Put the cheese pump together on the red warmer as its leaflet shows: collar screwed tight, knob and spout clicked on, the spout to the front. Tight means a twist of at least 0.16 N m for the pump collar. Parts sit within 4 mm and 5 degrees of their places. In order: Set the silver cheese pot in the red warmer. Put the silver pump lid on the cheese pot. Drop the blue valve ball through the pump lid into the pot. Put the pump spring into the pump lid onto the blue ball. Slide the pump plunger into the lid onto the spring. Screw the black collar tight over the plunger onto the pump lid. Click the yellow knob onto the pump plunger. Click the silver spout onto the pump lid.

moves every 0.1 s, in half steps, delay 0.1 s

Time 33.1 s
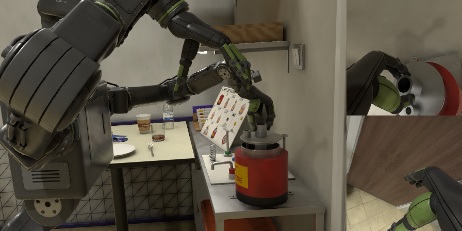C511 R516519408499600500600501494096t515488623i521606624m504606625r487607622l472604602e465506346 L567566520498600499409497458029t515476624i524432625m505433625r490458556l478458551e501539569

L497506499
L497506499
Lt506460483i496522492
hold
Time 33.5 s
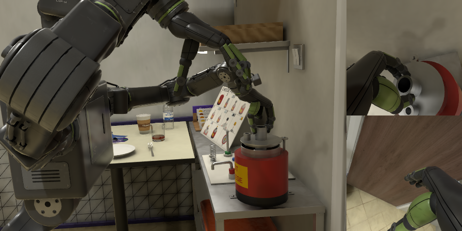C511 R516519408499600500600501494096t515488623i521606624m504606625r487607622l472604602e465506346 L566568520498600499409497458029t515476624i524432625m505433625r490458556l478458551e501541569

hold
hold
hold
L497496504
hold
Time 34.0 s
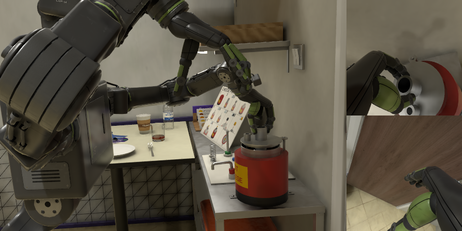C511 R516519408499600500600501494096t515488623i521606624m504606625r487607622l472604602e465506346 L566568520498600499409497458029t516476624i522431625m505433625r490458556l478458551e500541569

Lt504460483m501518493
L498494501500498500500
hold
L497496499
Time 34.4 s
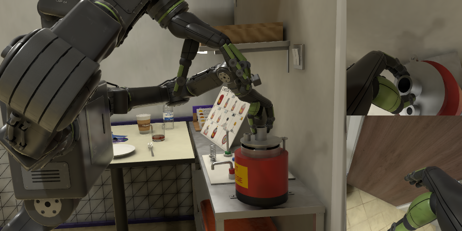C511 R515519408499600500600501494096t515488623i521606624m504606625r487607622l472604602e465506346 L566568520498600498409497458029t516476624i522432625m507433625r490458556l478458551e500541569

L497502499502502499500
L498510501503504501500
L498514501501506502500
L498514501500506500500t502469489i499517495m499514495
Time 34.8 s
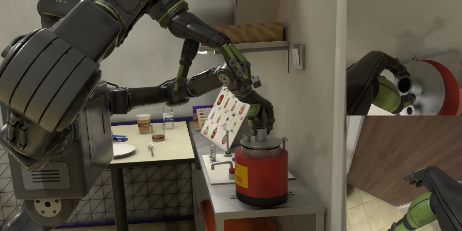C511 R515519408499600500600501494096t515488623i521606624m504606625r487607622l472604602e465506346 L566569520497600500409497459029t516476624i522432625m507433625r490458556l478458551e500541570

L497506499t500489498i500506499m500505499
Lt500501500i500499500m500499500
L497500499t500503500i499497500m500497500
Lt500504500i499495500m500495500
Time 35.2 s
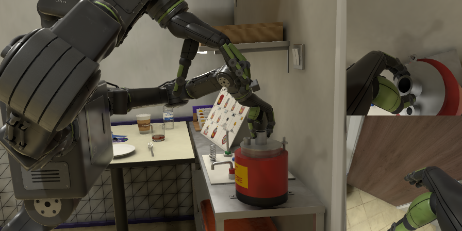C511 R515519408499600500600501494096t515488623i521606624m504606625r487607622l472604602e465506346 L566571520498600500408498461032t516478624i523431626m507432626r490458556l478458551e500542570

Lt500513499i500486499m500486499r500500503l500502503
Lt500510500i501489500r500501504l500501503
Lt500505500i501495500m499493500r500500505l501502505
L498494501m499499500r500500504l501501503
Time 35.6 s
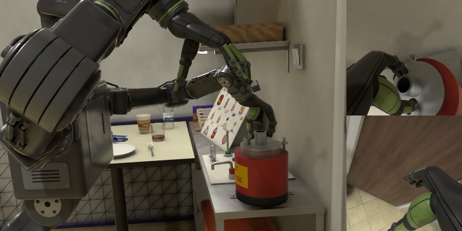C511 R515519407499600500600501494096t515488623i521606624m504606625r487607622l472604602e465506346 L566572520497600500408497461054t516488624i523418625m507419625r490458559l478459553e500543570

L498480501t499499500r500500503
L498464501t499492500i500506500m500506500r500502504l501501504
L496464509t500495500i500502500m500501500
L494474522t501483498i500508499m500507499r500501501l500500501
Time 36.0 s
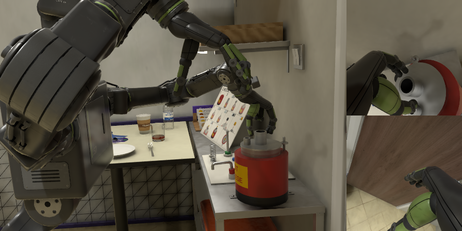C511 R515519408499600500600501494096t515488623i521606624m504606625r487607622l472604602e465506346 L566567520497600500408498461048t515485624i523421625m506421625r490460565l479461558e500540570

L490492549t500496500i500505500m500505500r500500501l500500501
L486504574500498500500t500498500
L484514593t499501501i500504501m500504501e445504553
L482520601t500495499i500503499m500503499e435504556
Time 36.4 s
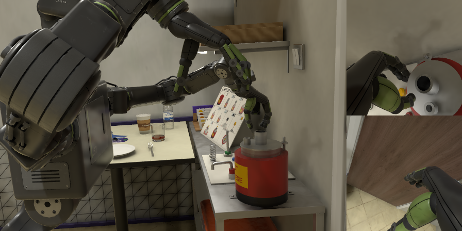C511 R515519407499600500600501494096t515488623i521606624m504606625r487607622l472604602e465506346 L565566530497600500408497461036t515478624i523427625m506426625r490460566l479461560e495541576

L482524601t502478494i499511497m500511496r500500497l500499498e429502554
L482526601501498497500t500495499i500504499m500503499r500500499l500500499
L484524600t501488497i500507499m500507499r500500498l500499498
L483528598t499513504i501495502m500496503r500500502l501500501
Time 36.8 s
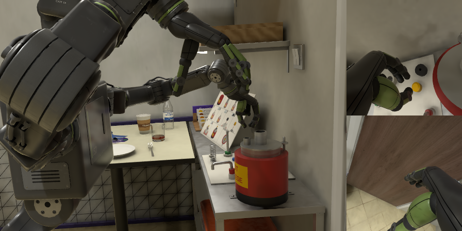C511 R515519408499600500600501493096t515488623i521606624m504606625r487607622l472604602e465506346 L562571552498600500408498460015t516464621i523435624m506434623r490460564l478461558e480541587

L485534597m500496502
L485540594t499512502l500500501
L490552590500498500500i500498500
L493562583t500501500
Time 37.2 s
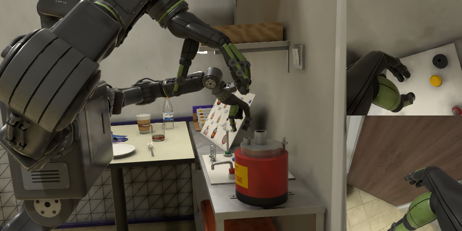C511 R515519408499600500600501494096t515488623i521606624m504606625r487607622l472604602e465506346 L559579574498600500408498460030t515476625i524431626m506430625r490460566l479461559e467542594

L494564581501498497500
L493562579
L493562575
L494562565502498499500
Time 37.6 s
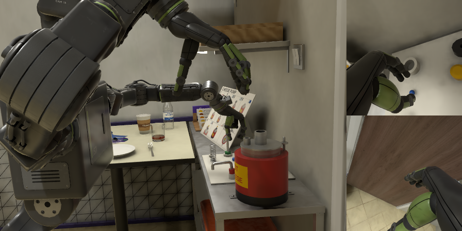C511 R515519408499600500600501494096t515488623i521606624m504606625r487607622l472604602e465506346 L559594593499600499409499459032t515477624i524430625m506430625r490460566l478461559e461543596

L495554541
L497540520
L498520505
hold
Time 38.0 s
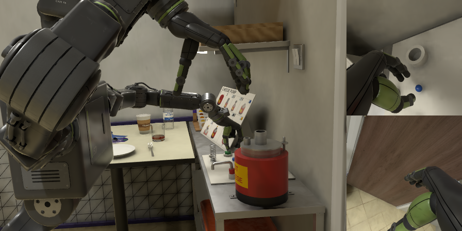C511 R515519408499600500600501494096t515488623i521606624m504606625r487607622l472604602e465506346 L558607603499600500409499458032t515477625i524430625m506430625r490460566l478461559e461545596

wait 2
L497496499
hold
L498496496
hold
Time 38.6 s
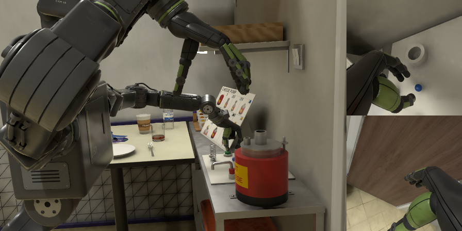C511 R515519408499600500600501494096t515488623i521606624m504606625r487607622l472604602e465506346 L558607603499600500409499458032t515477625i524430625m506430625r490460566l478461559e460545596

hold
L499496498
hold
L499498498
L501510497
L501524497501500497500
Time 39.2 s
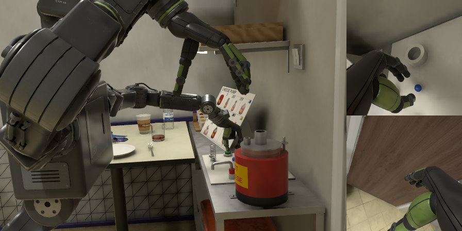C511 R515519408499600500600501494096t515488623i521606624m504606625r487607622l472604602e465506346 L558607603499600500409499458032t515477625i524430625m506430625r490460566l478461559e461545596

L501534497
L499538498
L499534498
L499526498
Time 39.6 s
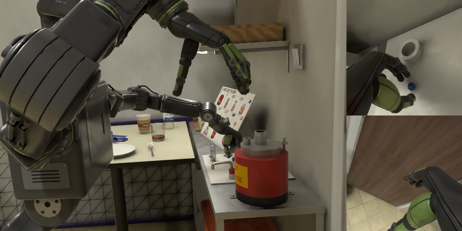C511 R515519408499600500600501494096t515488623i521606624m504606625r487607622l472604602e465506346 L559615603500600500409500458032t515477625i524430625m506430625r490460566l478461559e462547595

L496514497
hold
L499496498
Lt500494500i500505500m500505500
hold
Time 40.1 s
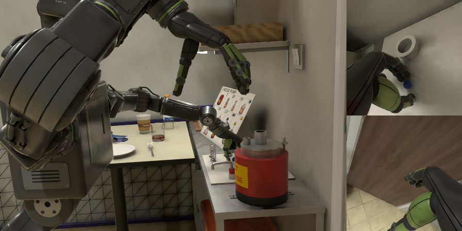C511 R515519408499600500600501494096t515488623i521606624m504606625r487607622l472604602e465506346 L558618603500600500409500458032t515477625i524430625m506430625r490460566l478461559e462548595

Lt500494500i500505500m500505500
Lt500495500i500505500m500505500
Lt500496500i500505500m500505500
Lt500495500i500505500m500505500
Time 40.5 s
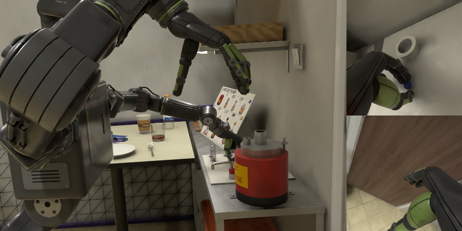C511 R515519408499600500600501494096t515488623i521606624m504606625r487607622l472604602e465506346 L559618603500600500409500458018t515470625i524436625m506436625r490460566l478461559e462548595

Lt500495500i500505500m500505500
Lt500499500i500501500m500501500
Lt501494498i499502499m500503498r500500499
Lt501488496i499504498m500505497r500500497l501500498
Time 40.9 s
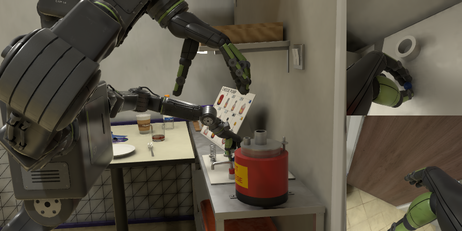C511 R515519408499600500600501494096t515488623i521606624m504606625r487607622l472604602e465506346 L559618603501600500409501458012t515468625i524440626m506440626r490460566l478461559e462548595

L497494499t501485495i499507498m500507497
L498476496r500500497l501499497
L501452493500498500500t501486495i498508497m499507497r500500497
L501428477r500500497l500500498e491478505
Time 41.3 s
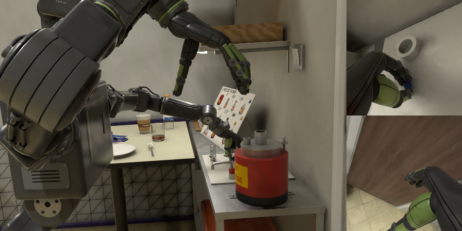C511 R515519408499600500600501494096t515488623i521606624m504606625r487607622l472604602e465506346 L559615602500600500409500458010t515465624i524440626m507441625r490460563l479460556e462547595

L502412458r500500497l500500498e496472505
L506410440e503482501
L508416427i499507498r500499497l500499498
L510418422
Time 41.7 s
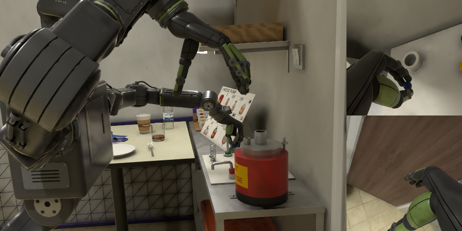C511 R515519408499600500600501494096t515488623i521606624m504606625r487607622l472604602e465506346 L559599594501600500410501457010t515465624i523441625m506441625r490460560l479460554e461543596

L510418422498498501500
L510424417r500499498l500499498
L509432411
L509442404
